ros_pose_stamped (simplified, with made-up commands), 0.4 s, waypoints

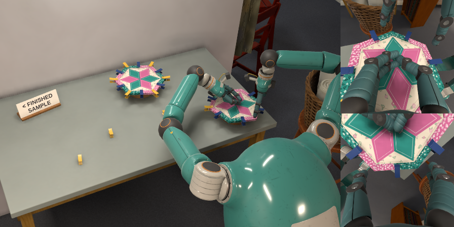R 457 -240 901, 1 0 -100, 70 -72 1, 126, tips 0 -75 146, 12 75 146, -12 75 146. L 521 -174 886, -40 -72 -56, -90 42 11, 0, tips 0 6 144, 12 -4 146, -12 -2 143. Base. Camera -693 833 2182, 65 -36 -67, -45 -89 5
right_pose: {position: {x: 0.4570, y: -0.2400, z: 0.9008}, orientation: {x: 0.926, y: 0.377, z: 0.003, w: 0.002}}
right_gripper: {position: 0.1261}
right_thumb: {thumb_x: 0.0000, thumb_y: -0.0749, thumb_z: 0.1457}
right_index: {index_x: 0.0115, index_y: 0.0747, index_z: 0.1463}
right_middle: {middle_x: -0.0115, middle_y: 0.0746, middle_z: 0.1462}
left_pose: {position: {x: 0.5210, y: -0.1745, z: 0.8863}, orientation: {x: 0.498, y: -0.731, z: 0.210, w: 0.417}}
left_gripper: {position: 0.0000}
left_thumb: {thumb_x: 0.0000, thumb_y: 0.0064, thumb_z: 0.1444}
left_index: {index_x: 0.0115, index_y: -0.0037, index_z: 0.1460}
left_middle: {middle_x: -0.0115, middle_y: -0.0016, middle_z: 0.1430}
base: {forward: 0.0000, left: 0.0000, turn_left: 0.000}

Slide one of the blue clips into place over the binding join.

right_pose: {position: {x: 0.4501, y: -0.2331, z: 0.9004}, orientation: {x: 0.926, y: 0.376, z: 0.008, w: 0.024}}
right_gripper: {position: 0.1070}
right_thumb: {thumb_x: 0.0000, thumb_y: -0.0625, thumb_z: 0.1460}
right_index: {index_x: 0.0115, index_y: 0.0616, index_z: 0.1463}
right_middle: {middle_x: -0.0115, middle_y: 0.0616, middle_z: 0.1462}
left_pose: {position: {x: 0.5203, y: -0.1721, z: 0.8710}, orientation: {x: 0.502, y: -0.733, z: 0.201, w: 0.413}}
left_thumb: {thumb_x: 0.0000, thumb_y: 0.0064, thumb_z: 0.1434}
left_index: {index_x: 0.0115, index_y: -0.0026, index_z: 0.1455}
left_middle: {middle_x: -0.0115, middle_y: -0.0055, middle_z: 0.1454}
base: {forward: 0.0001, left: 0.0000, turn_left: 0.000}
